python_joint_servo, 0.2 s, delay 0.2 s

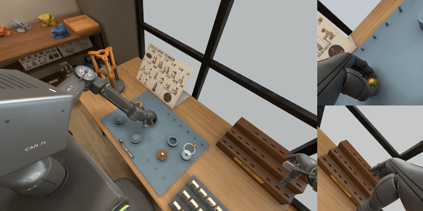R joints 132 80 -119 98 -93 66 -162, 519 -443 335, 0 0 -100, 100 0 0, 81, tips 13 -10 103, 18 89 104, 3 90 105, -11 90 102, -24 88 86. L joints 79 42 -117 109 26 -52 88, 498 130 25, 0 1 -100, -98 19 0, 13, tips 13 -26 104, 20 -51 105, 5 -52 105, -8 -33 52, -17 -33 47. Torso joints 751. Base. Camera 141 -205 820, 48 39 -78, 66 -75 3
right.servo_j([2.300, 1.396, -2.079, 1.703, -1.616, 1.147, -2.828])
right.gripper.move(0.081)
right.move_thumb(0.013, -0.010, 0.103)
right.move_index(0.018, 0.089, 0.104)
right.move_middle(0.003, 0.090, 0.105)
right.move_ring(-0.011, 0.090, 0.102)
right.move_little(-0.024, 0.088, 0.086)
left.servo_j([1.381, 0.725, -2.038, 1.899, 0.454, -0.912, 1.542])
left.gripper.move(0.013)
left.move_thumb(0.013, -0.026, 0.104)
left.move_index(0.020, -0.051, 0.105)
left.move_middle(0.005, -0.052, 0.105)
left.move_ring(-0.008, -0.033, 0.052)
left.move_little(-0.017, -0.033, 0.047)
torso.move(0.751)
base.move(0.000, 0.000, 0.000)

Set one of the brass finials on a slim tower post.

right.servo_j([2.300, 1.397, -2.079, 1.705, -1.617, 1.146, -2.827])
left.servo_j([1.558, 0.876, -2.018, 2.026, 0.643, -0.978, 1.454])
left.gripper.move(0.000)
left.move_thumb(0.014, -0.037, 0.101)
left.move_index(0.019, -0.046, 0.104)
left.move_middle(0.005, -0.047, 0.103)
left.move_ring(-0.008, -0.033, 0.049)
left.move_little(-0.018, -0.033, 0.044)
